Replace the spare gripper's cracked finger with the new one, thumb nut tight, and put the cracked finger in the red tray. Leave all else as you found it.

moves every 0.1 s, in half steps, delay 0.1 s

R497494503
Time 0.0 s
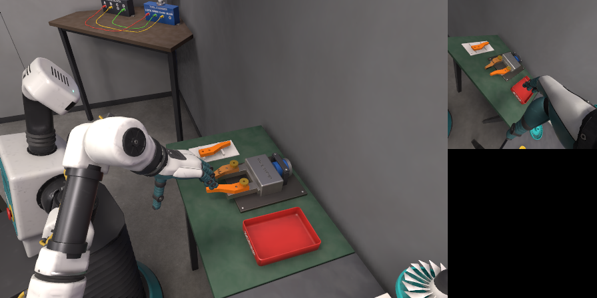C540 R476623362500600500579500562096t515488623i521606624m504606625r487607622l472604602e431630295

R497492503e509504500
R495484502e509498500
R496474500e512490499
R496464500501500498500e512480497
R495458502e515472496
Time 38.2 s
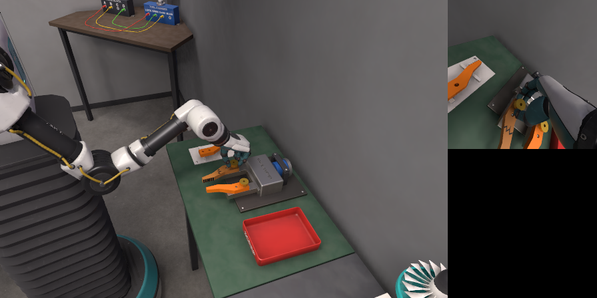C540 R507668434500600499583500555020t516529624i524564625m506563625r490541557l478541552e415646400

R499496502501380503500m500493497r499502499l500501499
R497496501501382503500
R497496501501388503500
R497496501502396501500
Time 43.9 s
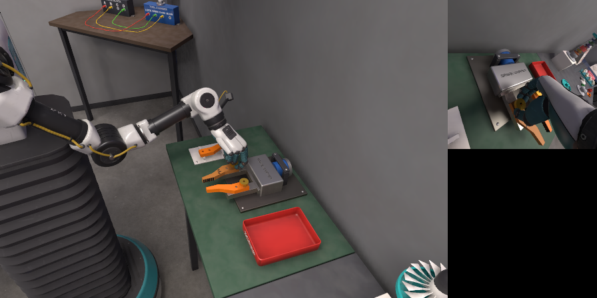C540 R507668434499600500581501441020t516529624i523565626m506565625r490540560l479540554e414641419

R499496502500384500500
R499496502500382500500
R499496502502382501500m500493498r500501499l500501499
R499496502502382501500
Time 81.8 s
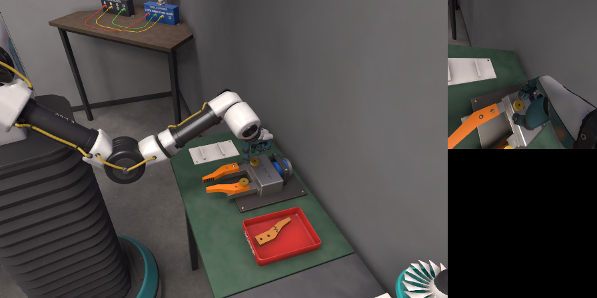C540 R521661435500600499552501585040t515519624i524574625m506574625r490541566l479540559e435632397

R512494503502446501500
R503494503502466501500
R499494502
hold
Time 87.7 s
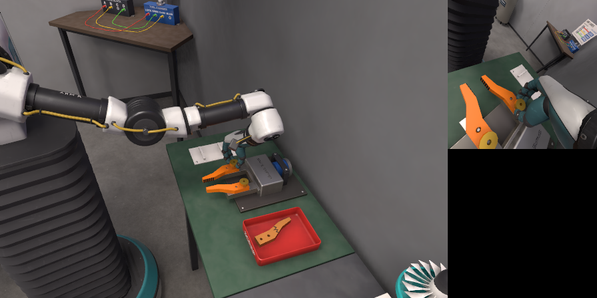C540 R507667434499600500436500577020t515528624i525562625m506563625r490542556l478542551e449609406

R497500501500538500500
R496498500500546500500
R496500500500554500500
R497500501500570500500
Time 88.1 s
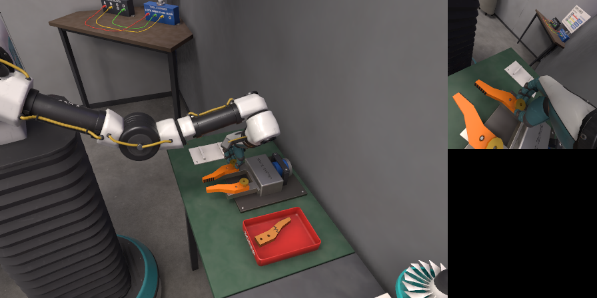C540 R507667434499600500453500588020t515528624i525562625m506563625r490542556l478542551e445619401

R496498500501582498500
R496500500501592498500
R497500501500606500500t503517495i497490497r499501500
R497500501500616500500
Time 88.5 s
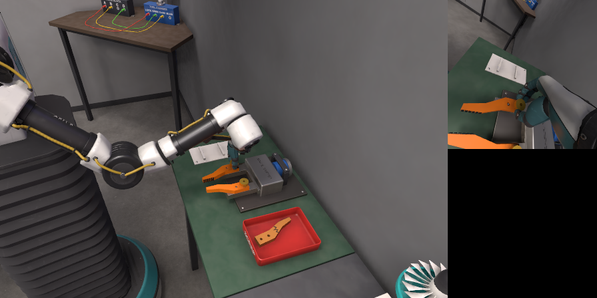C540 R507667434500600500496500600019t514528624i525562625m506563625r490542556l478542551e434634391

R497498501500618500500
R497498503498618499500
R497500503498618499500
R495498502499620497500
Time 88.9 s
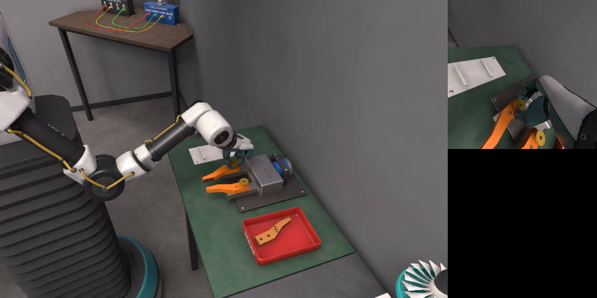C540 R507667434499600501569500573020t516528624i524563625m506563625r489543556l478542551e419645395

R496498500498620499500
R497498503498622499500
R497498503498624499500
R497498503498622499500
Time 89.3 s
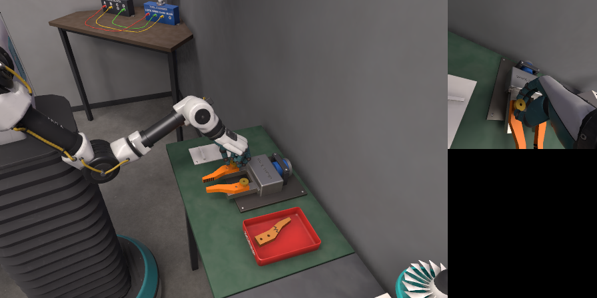C540 R507667434500600501599500487020t515528624i524563625m506563625r489543556l478542551e411645412

R497498503498622499500
R497498503497618501500
R497496503499610502500
R497496503500604500500
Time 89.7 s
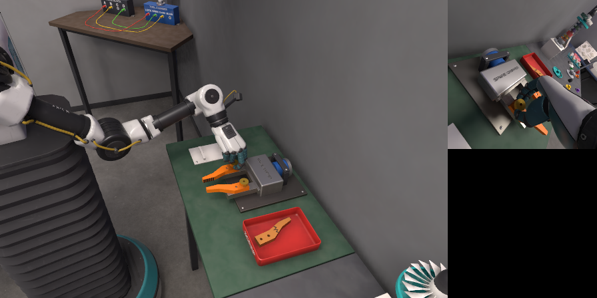C540 R507668434500600500557500418020t515528624i524562625m506563625r489543556l478542551e420635424

R497496503500588500500
R497496503500570500500
R497496503500558500500
R497496503500548500500
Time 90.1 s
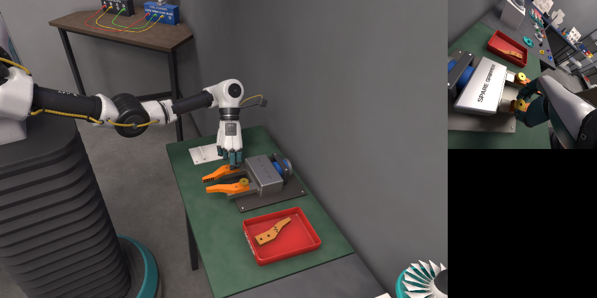C540 R507668434500600500498500400020t515528624i524563625m506563625r489543556l478542551e433618429

R497496503500530500500
hold
hold
Rt503516496i498490497
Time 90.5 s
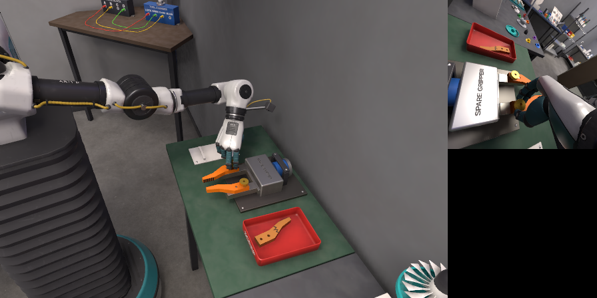C540 R507668434500600499476499403020t515528624i524563625m506563625r489543556l478542551e439607431

R497496503502498501500t501508499i499495499m500496499
R497496503502492501500t500499500i500501500m500501500
R498498504501472498500t500498500i500502500m500502500
R497498503501452498500t500496500i500504500m500504500
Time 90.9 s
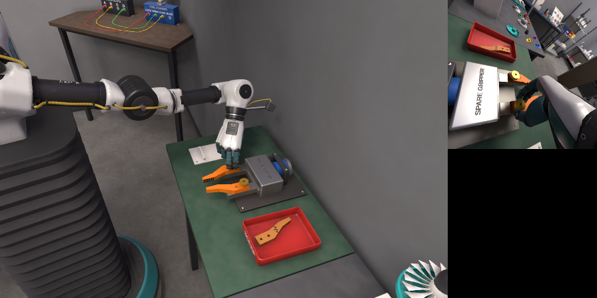C540 R507667434500600500478500402021t515527624i524564626m506564626r489543556l478542551e439608431

R495498502500438500500t500494500i500507500m500506500r500499502l500499502
R497496501500422500500t500497500i500507499m500506499r501497504l501498503
R497496501500406500500i500503499m500503499r500498507l501498505
R496498500500394500500r500499505l501499503
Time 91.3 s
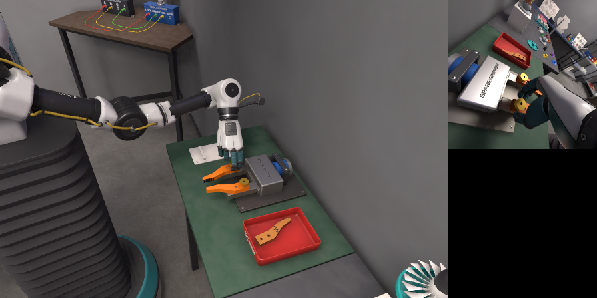C540 R508667434500600500519500402033t515523624i524571626m506571626r490541558l478541553e428625428

R496498500500386500500i500499500r500500504
R496498498500380500500l500500502
R496496498499378497500r500500502
R498496499499378497500m500499500r500500502
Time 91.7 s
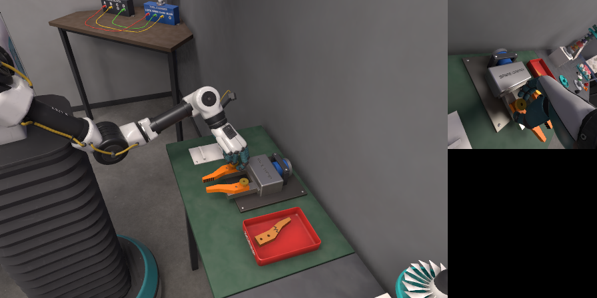C540 R507668434499600500583501444034t515523624i524571625m506571625r490540564l479539556e414640420

R498496499500378500500l500500502
R500496500502380501500
R499496502502380501500
R499496502502382501500l501500501
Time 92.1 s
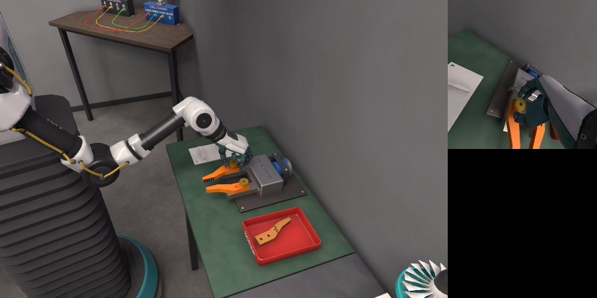C540 R507667434500600499599500516033t515523624i524571625m506571625r490540566l478539559e413647405

R497496501502380501500
R497496501501380503500
R497494501501380503500
R497494501503388503500
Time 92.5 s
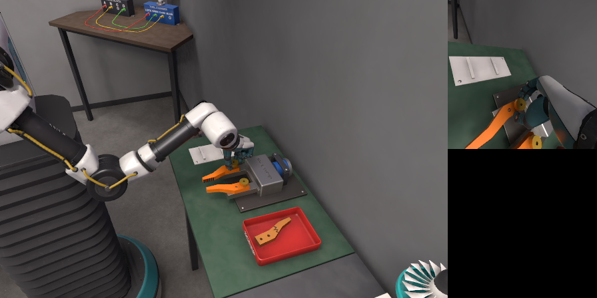C540 R507668434501600499554501584033t515523624i524571625m506571625r490540566l479539560e425641391

R497494501503396503500
R497494501501404503500
R497492501502420501500
R496494500500436500500
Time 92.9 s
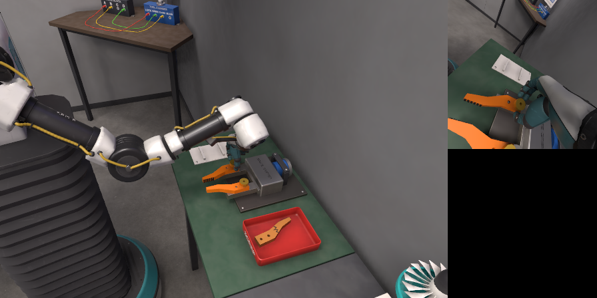C540 R508668434500600499473501596033t515523624i524571625m506571625r490540566l479539560e440626397

R496494500500446500500
R496494500500460500500
R496494500500478500500
R494496499
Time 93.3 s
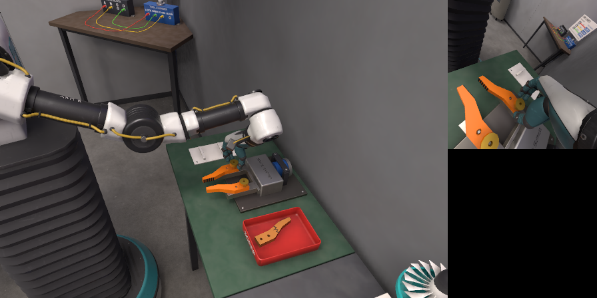C540 R508667434500600500438500579033t515523624i524571625m506571625r490540566l479539560e448611405

hold
hold
hold
R497496501500504500500t500505500i500496500m500496500
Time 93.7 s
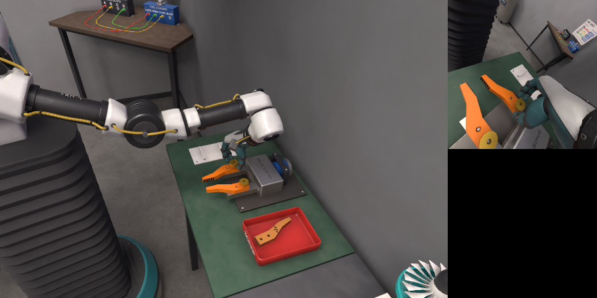C540 R507667434500600500436500577033t515523624i524571625m506571625r490540566l479539560e449610406

R497496501500506500500
R496496500500508500500i500496500m500496500
R494496499500508500500t500504500i500496500m500496500
R496496500500508500500t500499500i500496500m500496500
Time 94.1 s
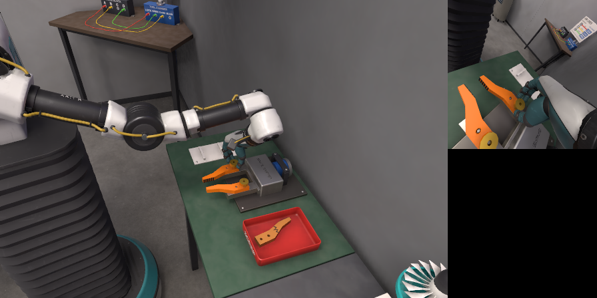C540 R508667434500600500438500579025t515527624i524567625m506567625r490540566l479539560e448612405

R496496500498512499500i500496500m500496500
R497498501498530499500t501505499i500499500m500499500
R496498498500552500500t502513497i499497499m500497498r500500498l500500498
R496498498500570500500t502519495i499494498m500495497r500500497
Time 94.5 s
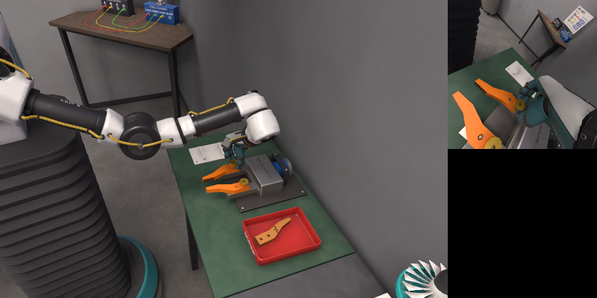C540 R508667434500600499452501588023t514527624i524565626m506564625r490540566l479539560e446617403

R496496500501584498500i498492497m500494497r500500497l501500497
R495496502501596498500i498491497m500492497r500500497
R495496502501608498500t504516495r500500497l501500498
R497496503500616500500r500500497l500500498
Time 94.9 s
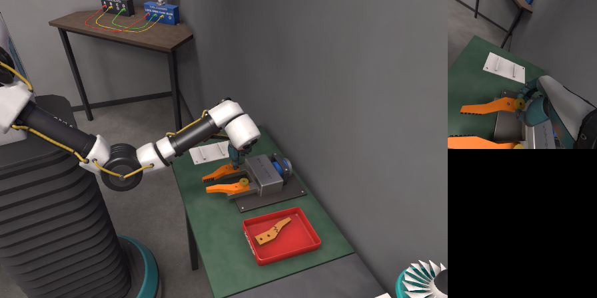C540 R507667434500600499501501600020t513529624i524565625m506564625r490540563l479539557e434633392

R496496505500618500500r500500497l500500498
R496496505501620498500
R496496505499620497500r500501497l500501498
R497496505498618499500
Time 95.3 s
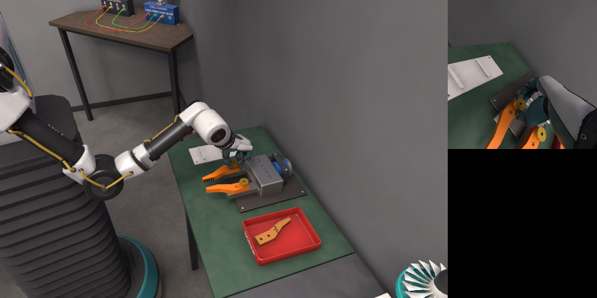C540 R507668433500600500581500559020t513529624i523565625m506564625r490540559l479540554e419645394

R498496504498618499500
R498496504498618499500r499501499l500501498
R498496504498620499500
R499496506497622501500
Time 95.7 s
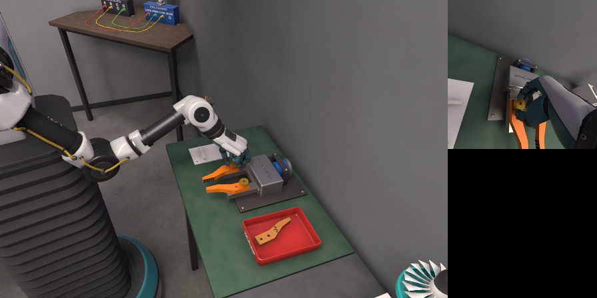C540 R507668434500600501598501480020t514529624i523565625m506563625r490541557l478541552e411646411

R499496506497622501500t504517496m500493498r500501499
R500496504496620500500
R500496504496612500500
R498496504497602501500
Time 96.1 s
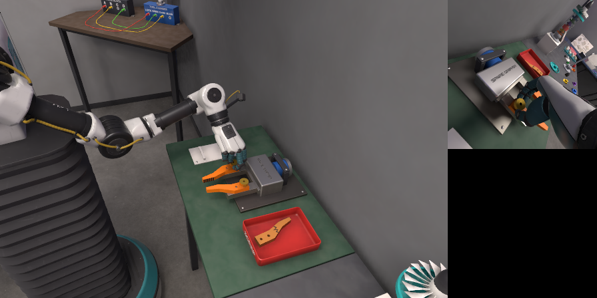C540 R507668434500600501550500413020t513529624i523564625m506563625r490542556l478541551e419635424

R499494502500590500500
R499494502500572500500
R499496502499556502500t506517495i499492498m500492497r500501500
R499496502499548502500
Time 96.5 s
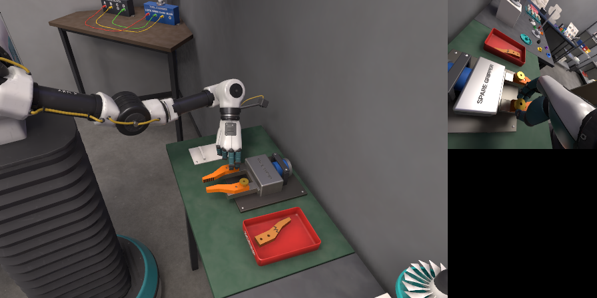C540 R507668434501600500493500400020t513529624i523565625m506564625r490542556l478541551e433619429

R497494501499532502500
hold
hold
hold
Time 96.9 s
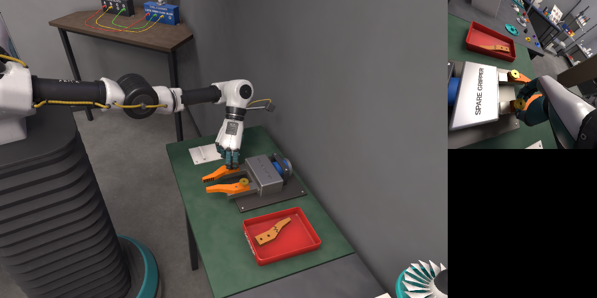C540 R507668434500600500475500403020t514530624i524565625m506564625r490543556l478541551e439606431

R498494499500496500500t503508498i499495499m500496498
R498496499500490500500t499500500i500499500m500499500
R499496502500472500500t500498500i500502500m500502500
R499496502500452500500t501496500i500504500m500504500
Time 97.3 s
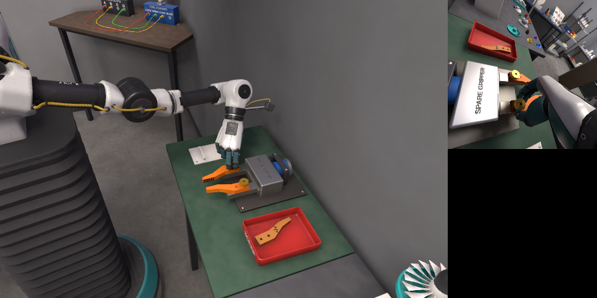C540 R507668434500600500479500402022t513528624i524566625m506565625r490543556l478541551e438609431

R497496501499440502500t502495500i500506500m500506500r500499502l500499501
R496496500499424502500i500504500m500505500r500500504l501497503
R495496502500408500500m500503500r500498505l501498505
R493496501498394499500r500499503
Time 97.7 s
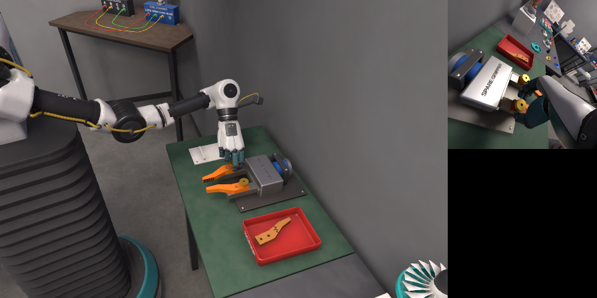C540 R508668434500600501518501402032t514524624i524571625m506571626r490542558l478540552e429624428

R496496500498386499500m500499500r500500502l500500502
R498496499500382500500r500500502l500500502
R498496499500378500500
R497496501501378498500r500500502l500500502
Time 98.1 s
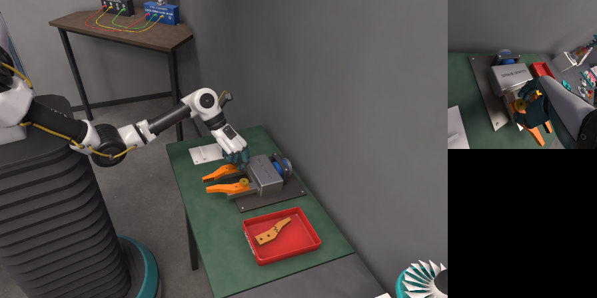C540 R507668434499600500587501452033t514523624i524571625m506571626r490541563l479539557e415640420

R497496501501378498500r500500502
R499496502502378501500l501500502
R499496502502380501500
R499496502502382501500r500499501l500500501
